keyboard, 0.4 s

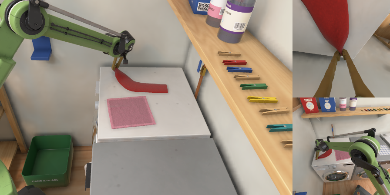R -116 800 1228, -25 91 34, -80 0 -60, 5. Camera 1690, 6 64 77, 100 -10 0

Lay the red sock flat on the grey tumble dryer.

> d5 r59 s8 x5
